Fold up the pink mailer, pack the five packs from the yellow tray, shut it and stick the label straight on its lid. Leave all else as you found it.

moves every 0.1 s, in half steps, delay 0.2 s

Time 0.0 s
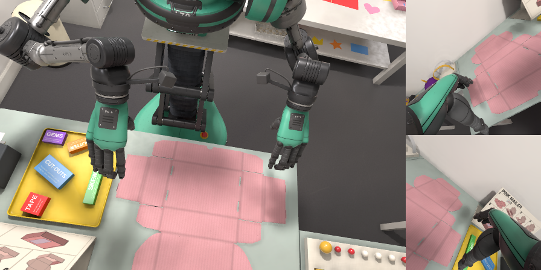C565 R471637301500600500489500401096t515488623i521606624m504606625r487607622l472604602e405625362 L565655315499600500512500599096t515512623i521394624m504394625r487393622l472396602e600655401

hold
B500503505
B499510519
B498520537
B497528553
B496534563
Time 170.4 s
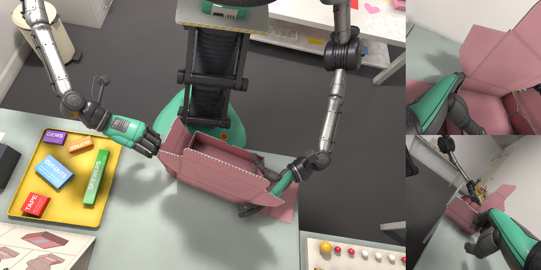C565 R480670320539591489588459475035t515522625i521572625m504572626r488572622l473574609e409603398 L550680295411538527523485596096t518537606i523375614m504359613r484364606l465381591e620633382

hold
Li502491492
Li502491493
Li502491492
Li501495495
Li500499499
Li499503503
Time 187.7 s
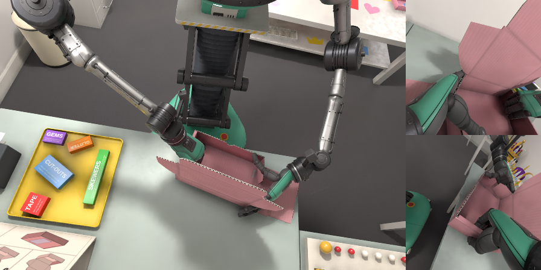C565 R508688319487599506592514465004t515537623i517555624m505556624r488556621l472555609e428599364 L550681296412538528523485596096t518537605i524367608m504359613r484364606l464380589e620633382

R496500500495500482500i499478489
R496498500493502482500
R496498500493502482500
R494498500493502482500
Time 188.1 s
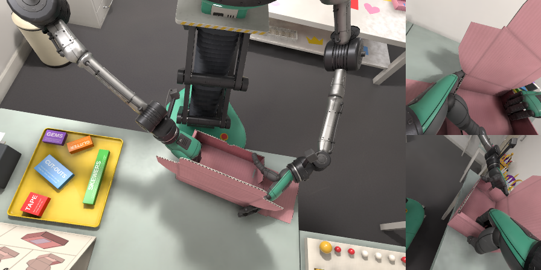C565 R508687319499600501594501465003t515538623i520556625m504556625r488556622l472556610e424600368 L550681296412538528523485596096t518537605i524367608m504359613r484364606l464380589e620633382

R494500500493502482500
R494500500493504484500t505537479m501488494r501492497l501494498e487504519
R494500498493504482500
R494498498493502482500
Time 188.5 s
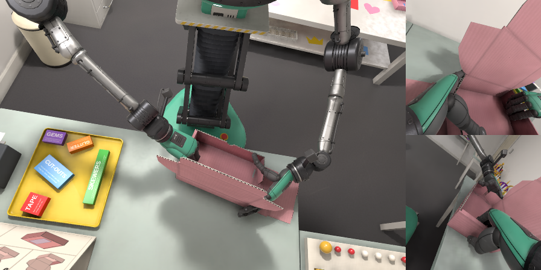C565 R508687320511599496593488465003t516539623i521556625m504557625r488557622l472557610e421601372 L550681296412538528524484596096t518537605i524367608m504359613r484364606l464380590e620633382

R494500498493502482500
R492500498493504482500
R492500498493504482500
R492498498493506484500
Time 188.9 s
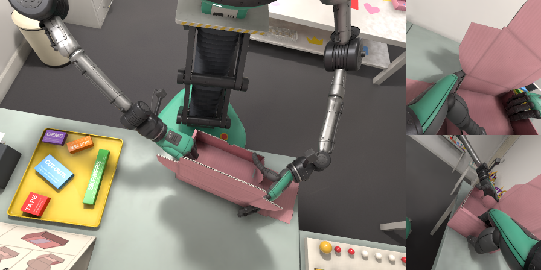C565 R508687320522597493591476466003t516539623i521556625m505557625r488557622l472559610e419605377 L550681296412538528524485596096t518537605i524367608m504359613r484364606l464380590e620633382

hold
R494498496
Rt504536480r500491496
hold
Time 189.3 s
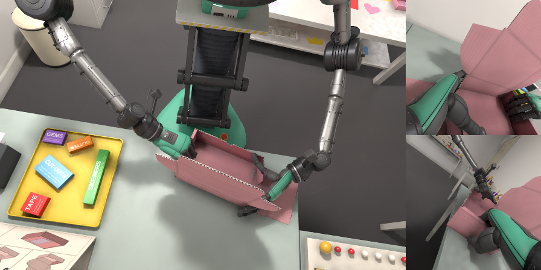C565 R507687320529595490590469468003t516538623i521556625m505556625r488556622l472559610e419609382 L550680296412538528524485596096t518537606i524367608m504359613r484364606l465380590e620633382

hold
L504504502504500498500
L504498498510500496500
L504492494512500495500
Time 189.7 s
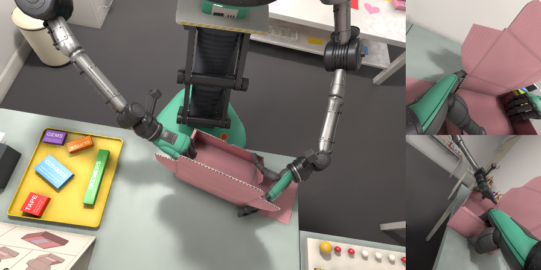C565 R507687320529595490590470468003t516538623i521556625m505556625r487556622l472559610e419609382 L550680296412538528524485596096t518537606i524367608m504359613r484364606l465380590e620633382

L504490494514500495500t498501498
R500498498498506492500 L504486494516498493500t499500499
Rt503536480r502490495 L506486494518498493500t499500500
L506484494518498493500
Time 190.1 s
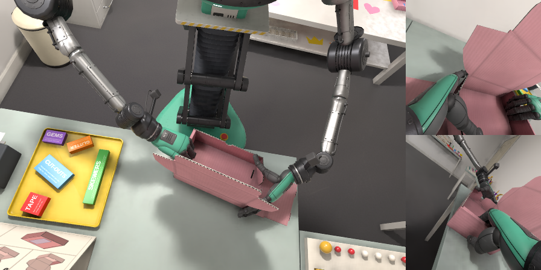C565 R507687320529595490589469467003t516538623i521556625m505556625r487556622l472558610e418609382 L550678295413539531524477594096t511536606i524367608m504359613r484364606l465380590e621631379

L508484492516498493500
Rt501535480m500489493r501493497 L523482485512500493500
L545484478510500496500l499501501
L565482469l499501501
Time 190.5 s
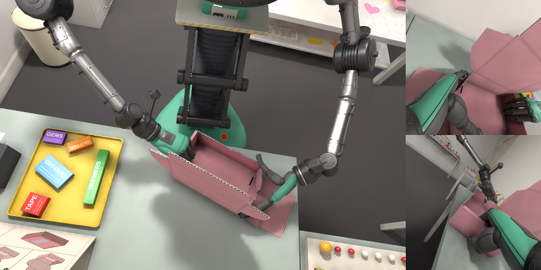C565 R506687320531595489588468466002t517539623i521557625m505555625r488554621l473554609e418610383 L551675293415539535522466591096t510536606i524367608m504359613r484364606l463380590e624628376

R502498500t501535481i499475488 L576482466502502498500l499502501
L571484470494510496500l499501501
L557488479484518495500
Rt500534481i500473486 L542494490478526493500
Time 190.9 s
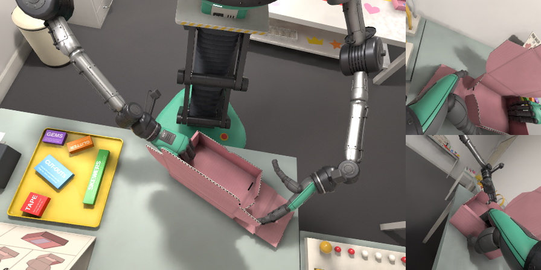C565 R507687320531594489588467465002t517539623i520558626m504555624r488552621l473552608e418610384 L563672288416540537521461590096t510536606i524367608m504359613r484364606l462382591e625624372

L532496496474528491500
L526498501471530489500
L526500501469530490500
Rt499534481 L526498501469530490500
